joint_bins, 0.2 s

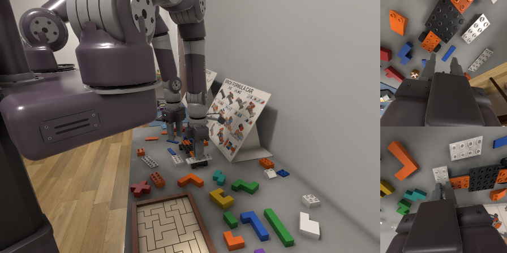R joints -21 60 27 87 -2 6 -129, 397 -63 55, 0 0 -100, 47 88 0, 13. L joints -14 54 33 81 0 12 -74, 430 97 77, 0 0 -100, -100 -3 0, 39. Torso joints 847. Base. Camera -133 -529 447, 67 64 -37, 68 -73 -3

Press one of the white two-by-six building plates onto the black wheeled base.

128 131 128 125 129 128 127 34 128 129 127 127 128 129 128 105 128 128 128 128
